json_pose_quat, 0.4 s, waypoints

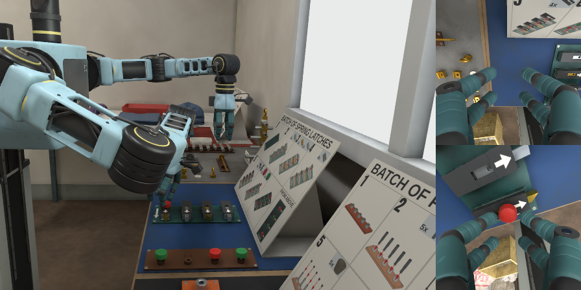R 320 -6 58, -22 9 -97, -38 -92 0, 28, tips 19 -22 131, 19 22 131, -19 21 131, -19 -21 131. L 507 197 189, 0 -1 -100, 0 -100 1, 30, tips 19 23 131, 19 -23 131, -19 -23 131, -19 23 131. Base. Camera 371 -888 419, 11 97 -24, 99 -10 4
{"right": {"position": [0.320, -0.006, 0.058], "rotation": [0.021, -0.974, 0.193, 0.117], "gripper": 0.028, "thumb": [0.019, -0.022, 0.131], "index": [0.019, 0.022, 0.131], "middle": [-0.019, 0.021, 0.131], "ring": [-0.019, -0.021, 0.131]}, "left": {"position": [0.507, 0.197, 0.189], "rotation": [0.003, 1.000, 0.002, 0.001], "gripper": 0.030, "thumb": [0.019, 0.023, 0.131], "index": [0.019, -0.023, 0.131], "middle": [-0.019, -0.023, 0.131], "ring": [-0.019, 0.023, 0.131]}, "base": [0.000, 0.000, 0.000]}

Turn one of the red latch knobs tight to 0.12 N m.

{"right": {"position": [0.322, -0.023, 0.059], "rotation": [-0.043, -0.932, -0.341, 0.114], "index": [0.019, 0.023, 0.131]}, "left": {"position": [0.506, 0.197, 0.189], "thumb": [0.019, 0.024, 0.131], "middle": [-0.019, -0.024, 0.131]}}
